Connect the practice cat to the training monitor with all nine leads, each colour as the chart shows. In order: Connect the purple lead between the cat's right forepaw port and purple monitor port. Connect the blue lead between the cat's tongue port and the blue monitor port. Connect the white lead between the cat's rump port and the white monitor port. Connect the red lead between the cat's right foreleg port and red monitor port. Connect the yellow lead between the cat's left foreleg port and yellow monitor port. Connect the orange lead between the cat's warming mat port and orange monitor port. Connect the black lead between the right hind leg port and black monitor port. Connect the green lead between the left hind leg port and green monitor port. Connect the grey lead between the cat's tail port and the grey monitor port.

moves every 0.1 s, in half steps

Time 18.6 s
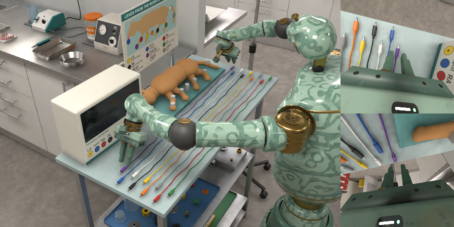C535 R579738703531582548416500555021e626671651 L454739511474588460416500555021e510678476

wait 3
L502496500
hold
hold
L500500498
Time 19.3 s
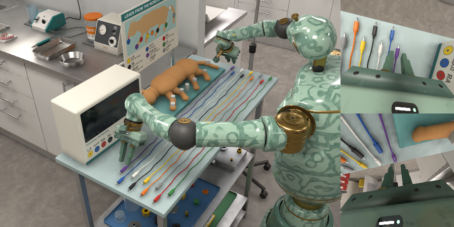C535 R579738703531582548416500555021e626670651 L454738511474588460416500555021e510678476

hold
R502500500500500500497 L500502498500500500497
R506514501 L495512495
R510530503500502500500 L493524491502500500500
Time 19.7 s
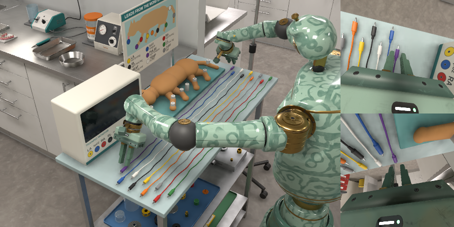C535 R579739703531582548416500555018e626671651 L453739511474588460416500555018e510679476

R508538501 L493528493
R504534499 L497526496
R500524500 L500518498
R500516500 L502512500
